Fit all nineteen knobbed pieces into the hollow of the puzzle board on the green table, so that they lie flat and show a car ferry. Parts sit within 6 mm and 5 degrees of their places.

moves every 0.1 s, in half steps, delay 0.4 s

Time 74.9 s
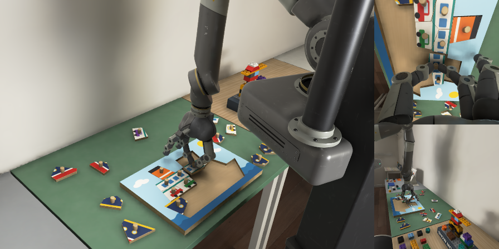C531 R525681494500600500425500566007t500482675i530595676m500512677r470594676e534514503

R500512500
R500512500
R497510501
R494506504
R494504506
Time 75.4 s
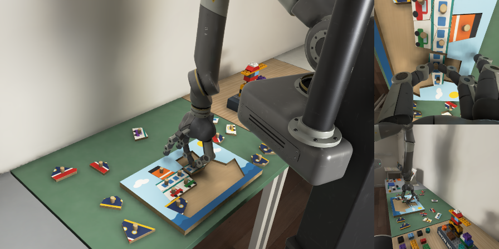C531 R525682495500600500426500567007t500482675i530595676m500512677r470594676e534516504

hold
R497500501
hold
hold
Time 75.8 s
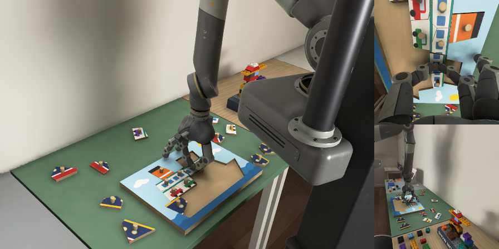C531 R524684496500600500426500567007t500482675i530595676m500512677r470594676e533517504

hold
Rt500504499m500494498
R500500500t500499500m500499500
Rt500499500m500501500
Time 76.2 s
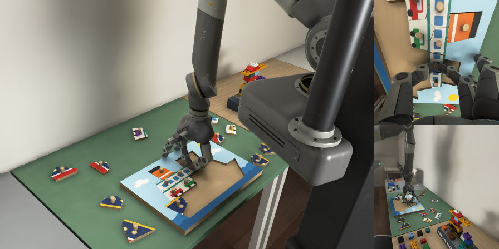C531 R524684496500600500426500567007t500482675i530595676m500512677r470594676e533517504

Rt500498500m500503500
Rt500497500m500504500
R500498500t500492500i500508496m500511500r500509496
R500490500t500488500i500518490m500514500r500516492
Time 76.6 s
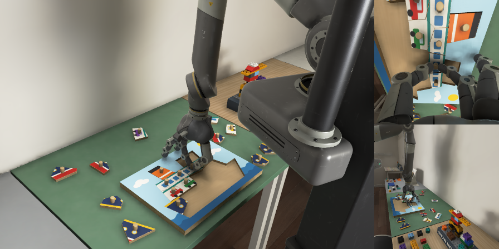C531 R524684496500600500426500567011t500480675i530595676m500514678r470594676e533517504

R499482502t500491500i500520488r500521488
R493474508500506500500i500518488r500519487
R485468518500514500500i500512491r500514490
R469472536498526499500i500508494r500509493
R451480551497538501500i500504496
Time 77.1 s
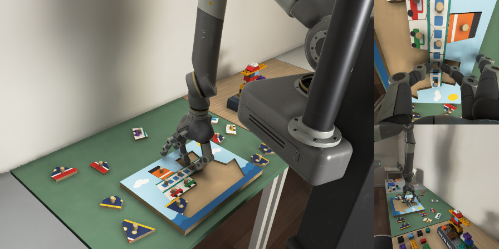C531 R524683496500600500426500567031t500472676i530607670m500525678r470605671e533515502

R430488569499552502500i500502498
R421496585499562502500i500502498r500503498e419536422
R413498591499566502500i500503497
R414500593499570504500i500505496r500502498
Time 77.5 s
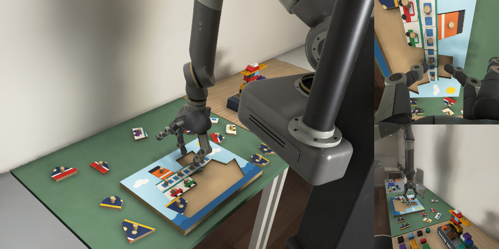C531 R519677502499600499437500578038t500468676i530623658m500529678r470623658e524510490

R414500593501570504500
R414502593503570505500
R422506581503562503500i500501499
R437510569503552503500
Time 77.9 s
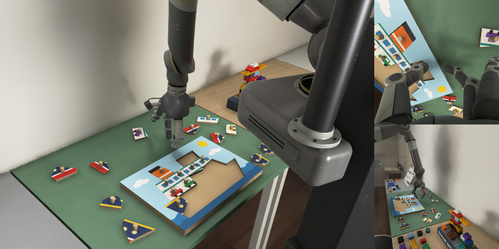C531 R501676521497600499480501598038t500468676i530621660m500529678r470624657e508521476

R453516552503540503500
R468520538501528503500
R482520521501516503500
R492518512501508503500
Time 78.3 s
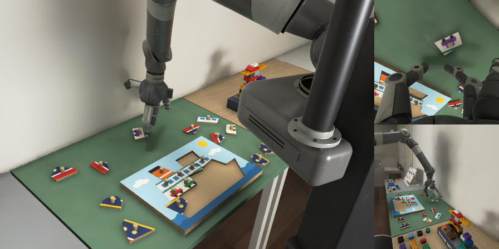C531 R483676540496600501529500596038t500468676i530625657m500529678r470625657e501537473

R496510505
R502506501
hold
hold
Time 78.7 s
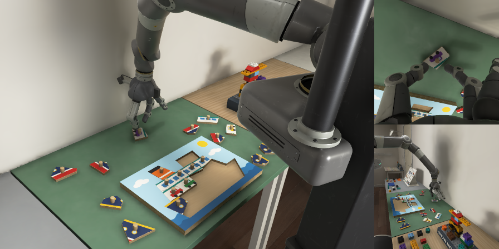C531 R476680547495600502547500588038t500468676i530625657m500529678r470625657e501545475

hold
R500510500t500504500m500496500
R499520502
R501524503t500504500m500496500e498522499
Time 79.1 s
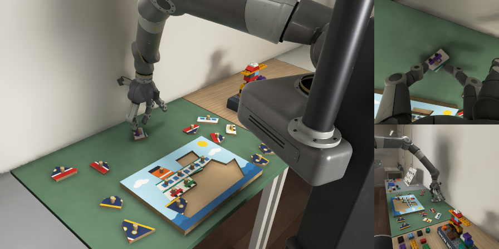C531 R476682547495600503547500588038t500468676i530625657m500529678r470625657e501546475

R499520502t500504500m500496500
R501514498t500504500m500496500
R500508500t500504500m500496500
Rt500504500m500496500
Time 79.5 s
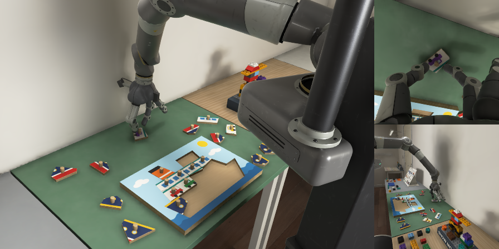C531 R476684547495600503547500588032t500471676i530625657m500526678r470625657e500549476

R500502500t500504500m500496500
Rt500504500m500496500
Rt500504500m500496500
Rt500504500m500496500
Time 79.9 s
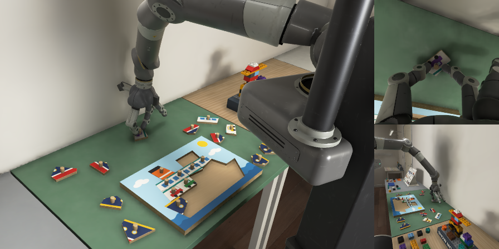C531 R476687547495600503547500588023t500476675i530625657m500521678r470625657e500551476

Rt500504500m500496500
R502494501t500504500m500496500
R502486501t500499500m500499500
R506474496502496501500t500502499i500498502m500494498r500498502
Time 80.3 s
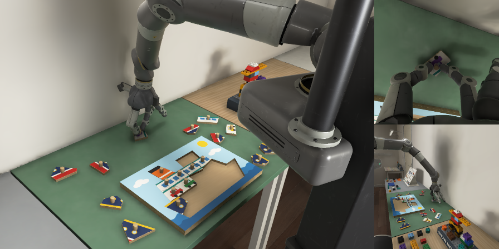C531 R476688547495600503547500588014t500480675i530625657m500517678r470625657e500551476

R514466490502488501500t500506497i500493506m500489495r500493506
R530462479500474500500t500509497i500493506m500486494r500493506
R546462469498458499500i500493506m500488495r500492506
R563468456498442499500t500509497i500492506m500488495r500492506
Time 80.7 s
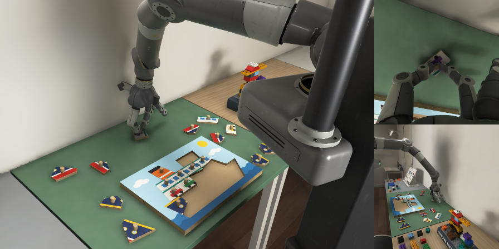C531 R476685547494600503547500588011t500482676i530625657m500515678r470625657e500548476

R577476446498430499500i500492506m500487495r500492506
R586486440498422499500i500492506r500492505e548424533
R591494438498418499500i500492505r500492505
R591500438499418497500i500495503r500492505
